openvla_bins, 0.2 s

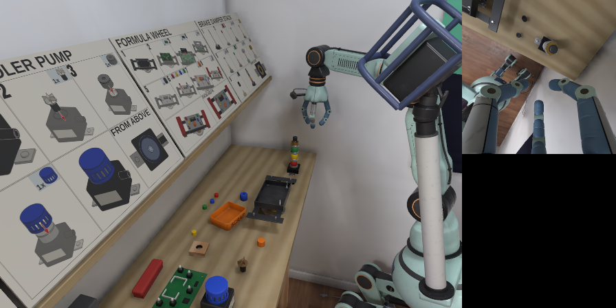R 324 -123 1307, 3 90 43, 38 -41 83, 39, tips 0 -28 147, 24 14 146, -24 14 147. Base. Camera 691, -4 -90 -43

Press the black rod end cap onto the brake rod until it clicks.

done
